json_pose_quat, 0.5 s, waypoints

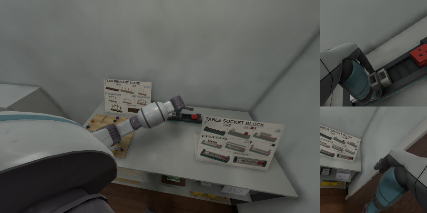R 151 -498 588, 0 0 -100, 100 0 0, 119, tips 21 -14 152, 30 130 154, 6 130 154. L 702 270 55, 0 1 -100, -89 -45 0, 23, tips 21 -27 153, 22 -87 155, 9 -55 79. Base. Head 34 44. Camera 123 46 731, 59 40 -70, 56 -83 0
{"right": {"position": [0.151, -0.498, 0.588], "rotation": [0.000, 0.707, 0.707, -0.001], "gripper": 0.119, "thumb": [0.021, -0.014, 0.152], "index": [0.030, 0.130, 0.154], "middle": [0.006, 0.130, 0.154]}, "left": {"position": [0.702, 0.270, 0.055], "rotation": [0.003, -0.852, 0.524, 0.004], "gripper": 0.023, "thumb": [0.021, -0.027, 0.153], "index": [0.022, -0.087, 0.155], "middle": [0.009, -0.055, 0.079]}, "base": [0.000, 0.000, 0.000], "head": [0.598, 0.772]}

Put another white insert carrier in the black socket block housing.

{"right": {"middle": [0.006, 0.130, 0.155]}, "left": {"position": [0.702, 0.270, 0.052], "rotation": [0.003, -0.852, 0.524, 0.003], "gripper": 0.009, "thumb": [0.021, -0.032, 0.152], "index": [0.023, -0.081, 0.154], "middle": [0.009, -0.056, 0.079]}}
